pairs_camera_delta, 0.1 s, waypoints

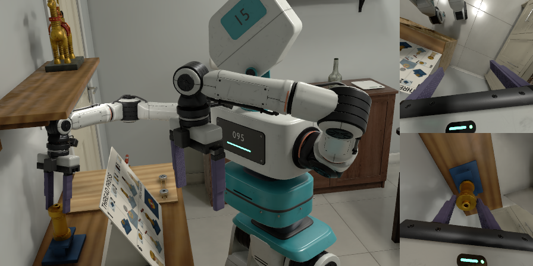R -442 232 1313, -5 99 12, 92 9 -39, 56. L -2 132 939, 5 93 35, 60 25 -76, 128. Base. Camera 810, -6 -94 -35

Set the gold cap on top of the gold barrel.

R: position x=+0 y=+3 z=+1 rotation rx=+0.3 ry=+0.5 rz=+0.0 grip=-10 | L: position x=+0 y=+0 z=+0 | base forward=+1 left=+0 turn_left=-0.1
